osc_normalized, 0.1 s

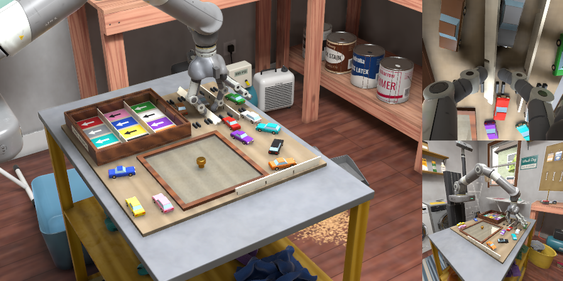R 755 96 41, 0 0 -100, 100 -1 0, 15, tips 0 -20 176, 30 125 157, 0 18 178, -30 125 157. Base. Camera -33 -1313 914, 42 74 -52, 86 -51 -4

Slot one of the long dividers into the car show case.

[-0.009, -0.002, 0.000, 0.005, -0.014, -0.001, 0.80, 0.000, 0.000, 0.000, 0.000, 0.000, 0.000, 0.000, 0.000, 0.000, 0.000, 0.000, 0.000, 0.000, 0.000, 0.000]
